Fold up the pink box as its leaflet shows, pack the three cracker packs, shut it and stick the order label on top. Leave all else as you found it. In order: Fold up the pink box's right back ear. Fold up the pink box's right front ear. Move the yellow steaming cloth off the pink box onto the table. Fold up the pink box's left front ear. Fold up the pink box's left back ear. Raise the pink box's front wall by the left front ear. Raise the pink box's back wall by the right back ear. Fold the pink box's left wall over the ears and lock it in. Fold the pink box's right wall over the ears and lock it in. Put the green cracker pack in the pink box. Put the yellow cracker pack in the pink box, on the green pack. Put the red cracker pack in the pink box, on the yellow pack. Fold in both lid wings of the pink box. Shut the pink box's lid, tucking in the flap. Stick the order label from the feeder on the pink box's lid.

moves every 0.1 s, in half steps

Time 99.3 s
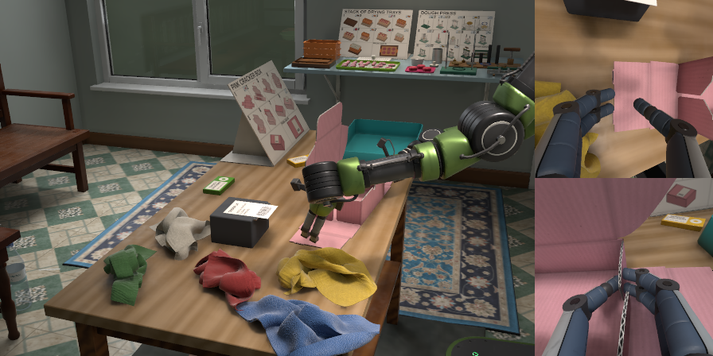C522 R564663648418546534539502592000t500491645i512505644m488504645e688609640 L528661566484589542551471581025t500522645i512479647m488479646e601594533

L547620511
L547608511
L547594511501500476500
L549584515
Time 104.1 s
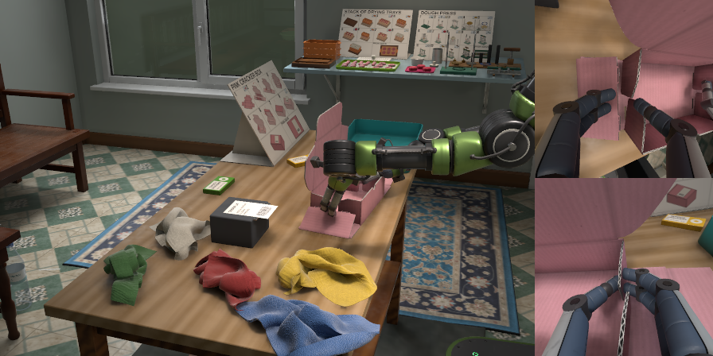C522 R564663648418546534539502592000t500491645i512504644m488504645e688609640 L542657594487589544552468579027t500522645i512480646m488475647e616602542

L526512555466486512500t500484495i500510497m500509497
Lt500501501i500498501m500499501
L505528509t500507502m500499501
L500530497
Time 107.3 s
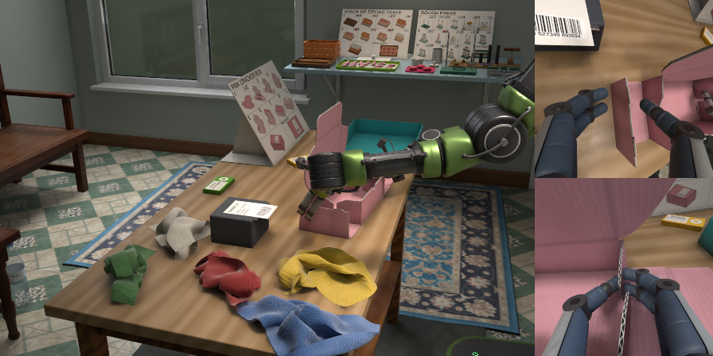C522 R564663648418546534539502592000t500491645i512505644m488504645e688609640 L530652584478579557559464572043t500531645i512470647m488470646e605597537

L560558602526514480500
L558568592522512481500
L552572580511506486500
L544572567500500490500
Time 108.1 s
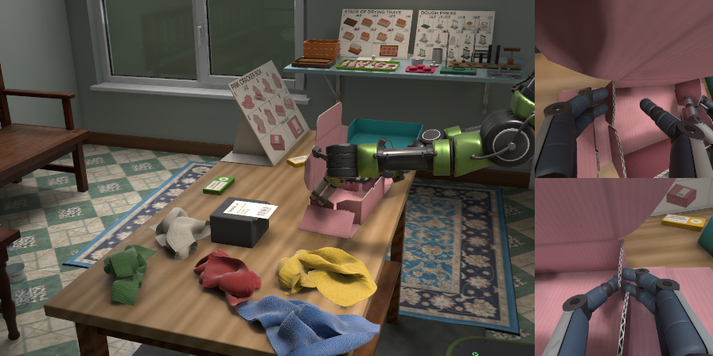C522 R564663648418546534539502592000t500491645i512504644m488504645e688609640 L538654605471578555560470574043t500531645i512470647m488471646e615601543

L514554511471478508500
hold
Lm500499501
hold
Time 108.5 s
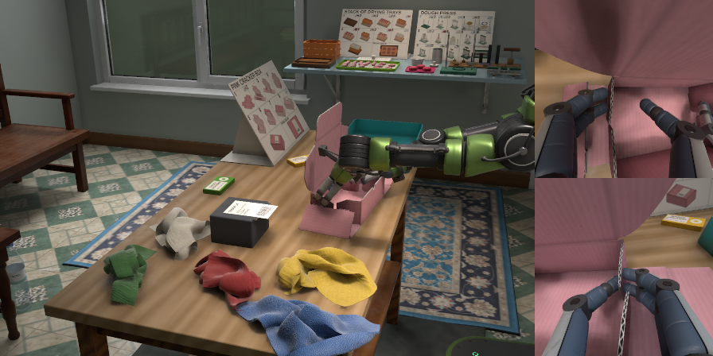C522 R564663648418546534539502592000t500491645i512505644m488504645e688609640 L539655605463581545555480581043t500531645i512470647m488471647e622604543

hold
hold
L503502492496500492500t500498500i500502500m500503500
L502470481496500489500t500488497i500510498m500510498
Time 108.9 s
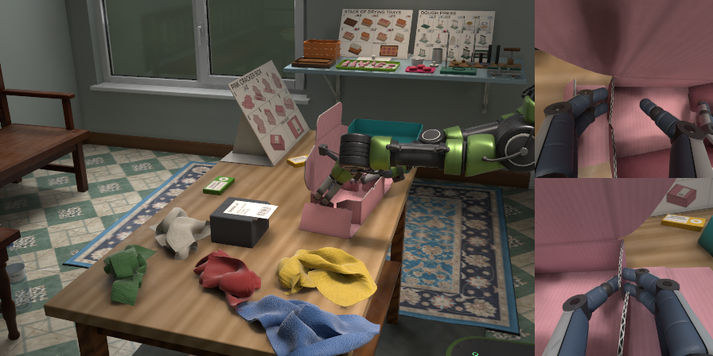C522 R564663648418546534539502592000t500491645i512505644m488504645e688609640 L539654605463581545555480581041t500530645i512471647m488472647e622604543

L499456456491500483500t500477493i500518495m500518495
L494466430487500475500t500473489i500522493m500522492
L483490407483498469500t500507503i500496502m500495502
L476512391482498468500m500487504
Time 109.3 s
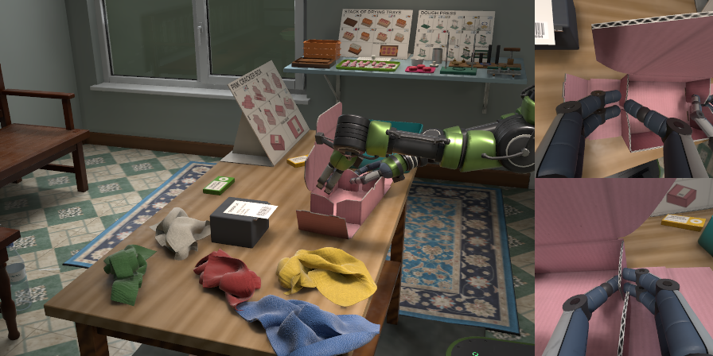C522 R564663648418546534539502592000t500491645i512505644m488504645e688609640 L539645594470587540553480583013t500514641i512484644m488485644e621604541

L471532390483498469500
L474546396486500472500i500494501
L480550421490500477500m500498500
L487550445495500481500
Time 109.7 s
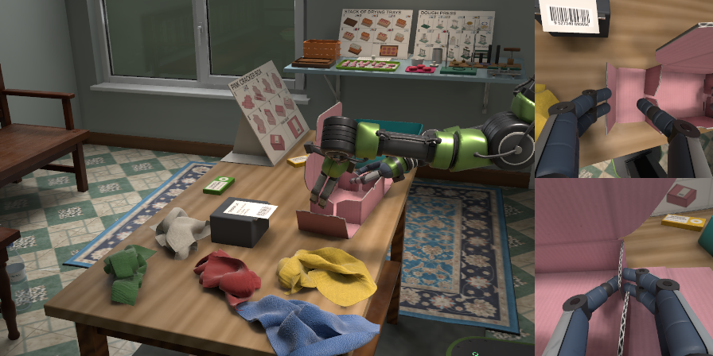C522 R564663648418546534539502592000t500491645i512505644m488504645e688609640 L535645579478591534550480584035t500527646i512475647m488474647e614602538

hold
hold
L502540497
hold
hold
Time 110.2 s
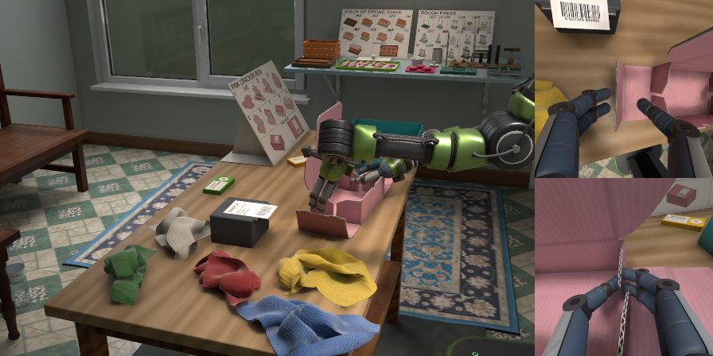C522 R564663648418546534539502592000t500491645i512505644m488504645e688609640 L534646576480592534550480584035t500527646i512474647m488474647e612601537

hold
L500562490511506483500t500494500i500505500m500505500
L500586480521510476500
L507606485522508474500t500494500i500505500m500505500
L516616499t500494500i500505500m500505500
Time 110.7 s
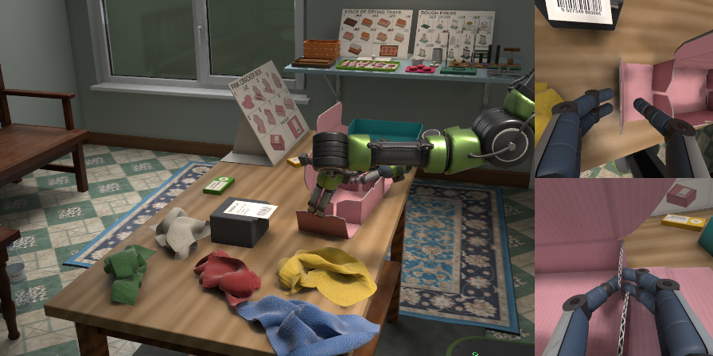C522 R564663648418546534539502592000t500491645i512505644m488504645e688609640 L533650574485590541552472581026t500522646i512479647m488479647e608599536

L526618512t500494500i500505500m500505500
L532614517t500494500i500505500m500505500
L530596513501500483500t500494500i500505500m500505500
L527580508t500494500i500505500m500505500
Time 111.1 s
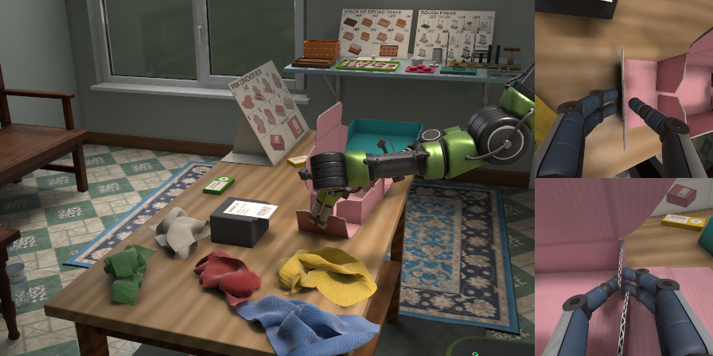C522 R564663648418546534539502592000t500491645i512504644m488504645e688609640 L534659576486589544553469579013t500515646i512484647m488484647e607598536

Lt500494500i500505500m500505500
Lt500494500i500505500m500505500
Lt500494500i500505500m500505500
Li500505500m500505500
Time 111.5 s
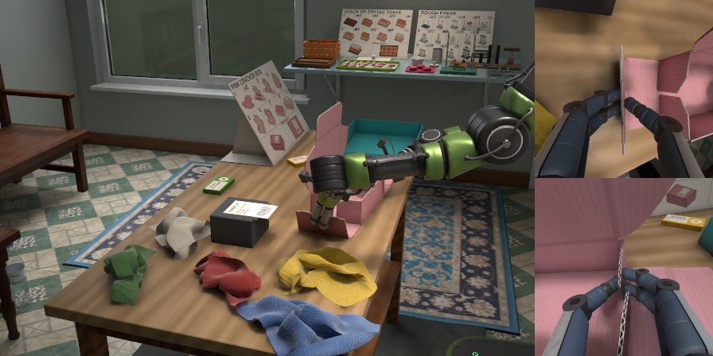C522 R564663648418546534539502592000t500491645i512505644m488504645e688609640 L534660576487589544552468579002t500508646i512489647m488490647e606598536

Lt500500499i500501499m500505500
L520556503t500497499i500503499m500501500
L520538507494498488500t500493497i500505498m500503498
L517518513490496493500t500488495i500508497m500505497
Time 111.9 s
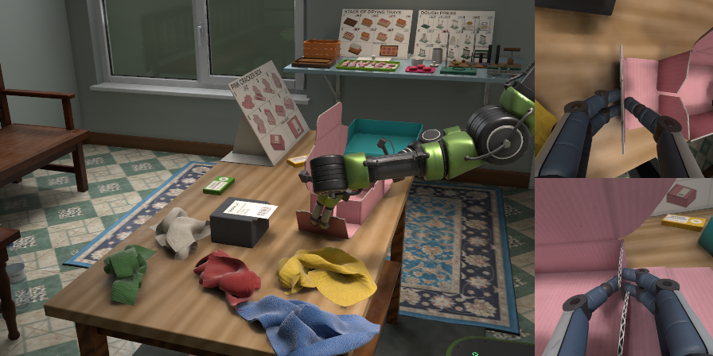C522 R564663648418546534539502592000t500491645i512505644m488504645e688609640 L534659576486589544552469579000t500507646i512489647m488492647e606598536

L519494525484494498500t500487494i500510496m500508496
L522476534480494500500
L523466548478492503500
L528462559475492506500
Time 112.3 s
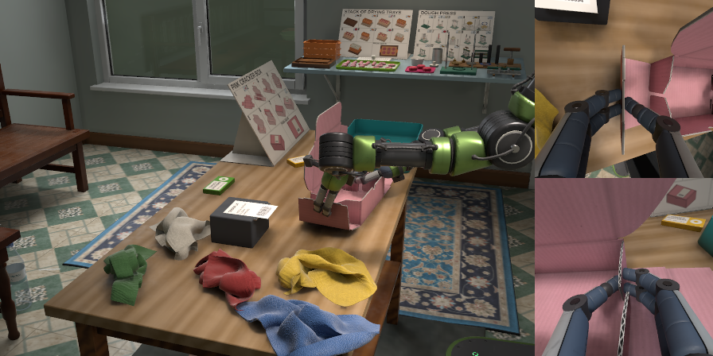C522 R564663648418545534539502592000t500491645i512505644m488504645e688609640 L536651580481592535551478583000t500506646i512490647m488491647e614601538

L533466568475490506500m500509496
L536472578474490508500
L539484583474490508500
L539494588477492507500
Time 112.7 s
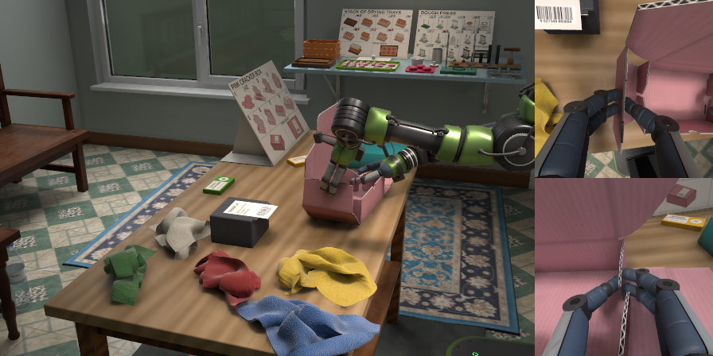C522 R564663648418546534539502592000t500491645i512505645m488504645e688609640 L541643589473594521547494588000t500502644i512486648m488485648e621604542

L540508589481494505500i500514495m500515495
L540520586485496503500t500498499
L534526571490498500500m500529492
Li500534491m500536491
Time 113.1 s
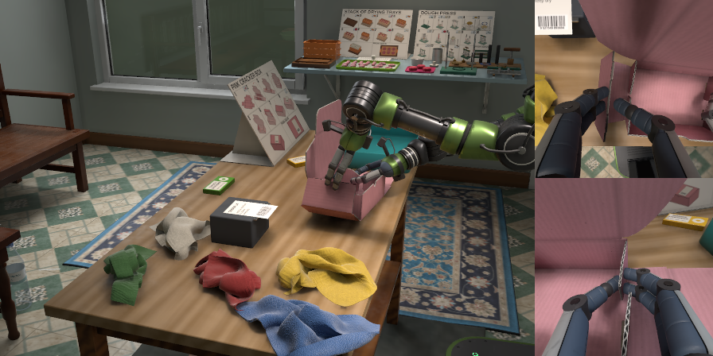C522 R564663648417546531537503593000t500491645i512504644m488504645e688609640 L546641599468594511544505590000t500495641i512485649m488483649e624605546

Lm500517494
Li500508497
hold
Lt500500501i500505498m500505498
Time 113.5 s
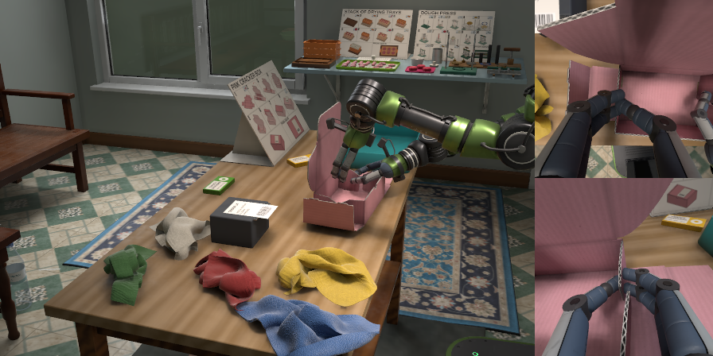C522 R564663648417545533538502593000t500491645i512504644m488504645e688609640 L547641602467594510543505590000t500497642i512493646m488493646e625605547

Lt500505502i500501499m500502499
Lt500504502
L495524504t500505502m500501500
L493524500502502494500t500510503i500496500m500495500
L489522494507504490500t500523504i500485501m500485501
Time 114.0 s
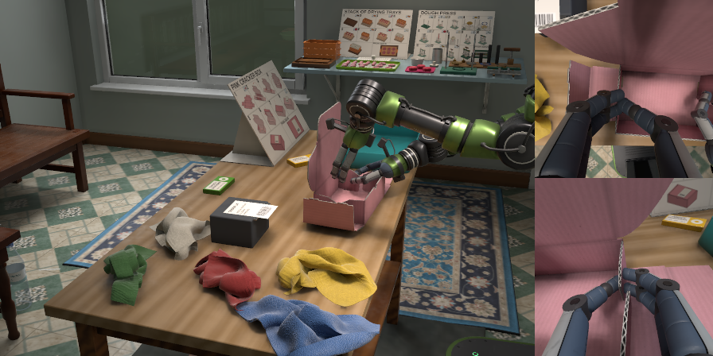C522 R564663648417545533538502593000t500491645i512504644m488504645e688609640 L547641602467594511543505590000t500502643i512492646m488492647e625605547

L489518489511506489500t500523502i500480500m500480500
L487514485514506488500t500522500i500482500m500482500
L483502479514506488500
L479494471515506487500
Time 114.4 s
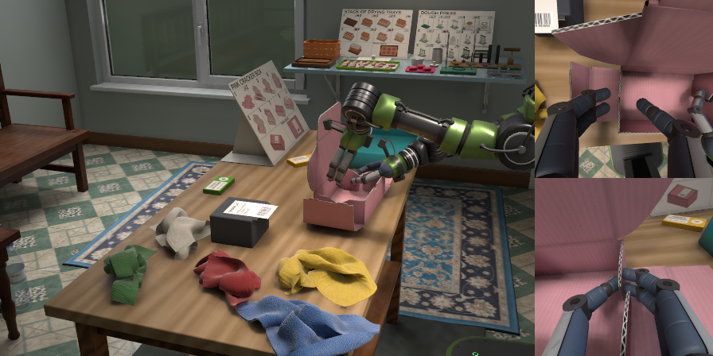C522 R564663648417545533538502593000t500491644i512505644m488504645e688609640 L546639599471594519546497589038t500528645i512472647m488472647e623604545

L464494458517506491500t500503500
L451502442519508492500i500499500
L440510431519508495500
L433518426519506495500
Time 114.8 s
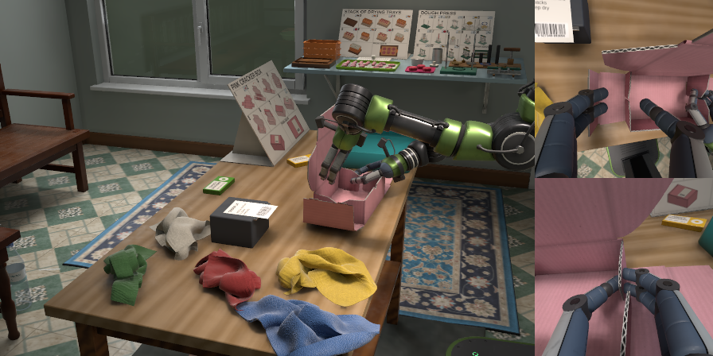C522 R564663648417545533538502593000t500491644i512505644m488504645e688609640 L540635592474592529549487586043t500531645i512470647m488470647e619603542

L434526424514504495500
L440534424509502495500
L444540425503502492500
L452544428
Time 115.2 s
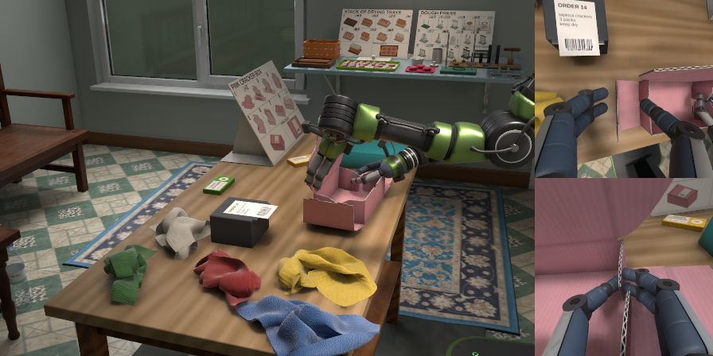C522 R564663648417545533538502593000t500491644i512505644m488504645e688609640 L531634580474590536551482584043t500531645i512470647m488470647e612601539

L465544448500500490500
L480544470
hold
L497540498
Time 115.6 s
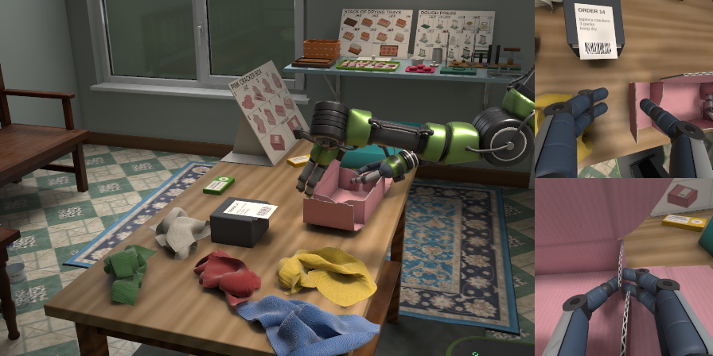C522 R564663648417545533538502593000t500491644i512505644m488504645e688609640 L527635574474589536552481584043t500531645i512470647m488470647e608599537

hold
hold
L520548513493496490500t500496500i500504500m500504500
L543558523487492490500i500505500m500505500
L563568533480488490500t500496500i500505500m500505500
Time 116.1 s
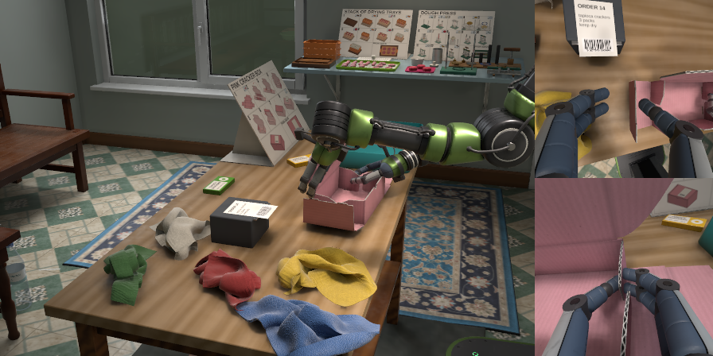C522 R564663648417545533538502593000t500491644i512505644m488504645e688609640 L529636574474590534550483585038t500528645i512473647m488473647e611600537

L567574534479486491500t500500501i500501500m500501500
L552588527483490492500t500492498i500506499m500506499
L533602520t500497500i500502500m500502500
L516608512t500492498i500506499m500507499
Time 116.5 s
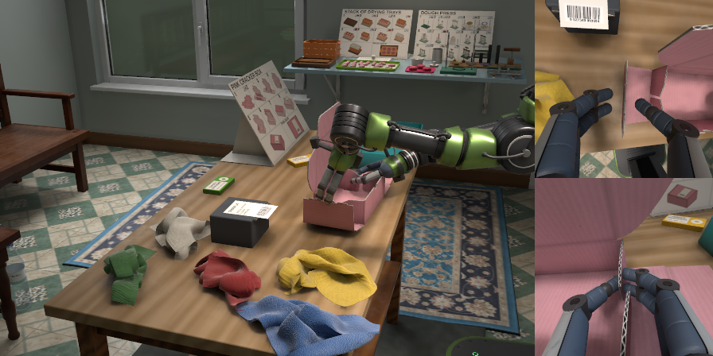C522 R564663648417545533538502593000t500491644i512505644m488504645e688609640 L538644578473593524545490589028t500523645i512478646m488477646e620604539

L508606509t500501500i500499500m500499500
L505596506t500502501
L506584505499500492500i500498501m500498501
L505568504
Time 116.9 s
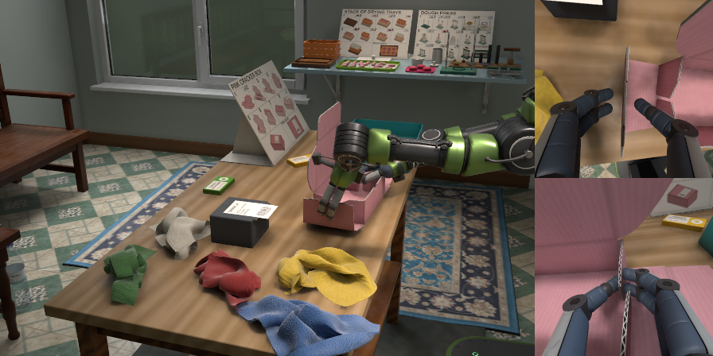C522 R564663648417545533538502593000t500491644i512505644m488504645e688609640 L539655579473593523545491589029t500524645i512477646m488477646e621604539

hold
hold
hold
hold
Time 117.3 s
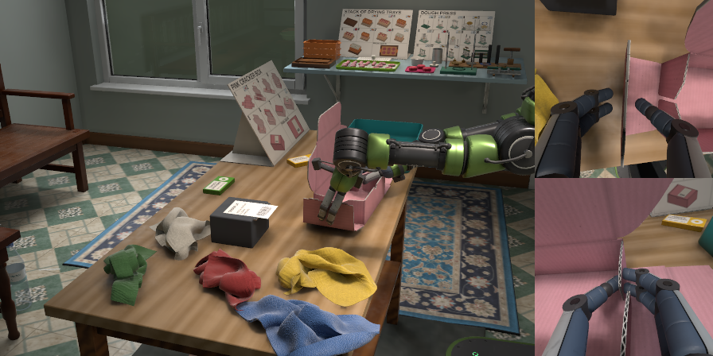C522 R564663648417545533538502593000t500491644i512505644m488504645e688609640 L539657580474594523545490589030t500524646i512477647m488477647e621604539

hold
Lt500495500i500506500m500506500
hold
Lt500495500i500506500m500506500
Lt500495500i500506500m500506500
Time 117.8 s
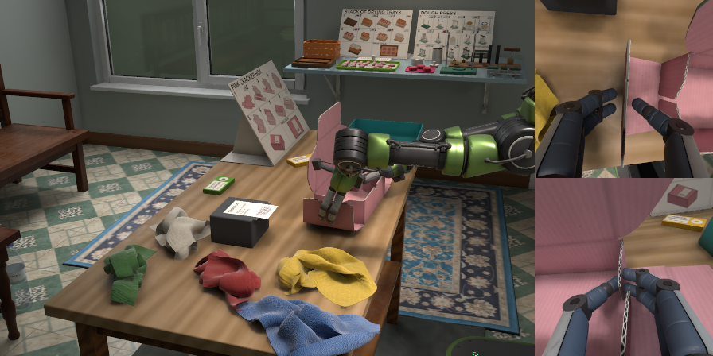C522 R564663648417545533538502593000t500491644i512505644m488504645e688609640 L539657580474594523545490589019t500519646i512483647m488483647e621604539

Lt500495500i500506500m500506500
Lt500495500i500506500m500506500
Lt500495500i500506500m500506500
Lt500495500i500506500m500506500
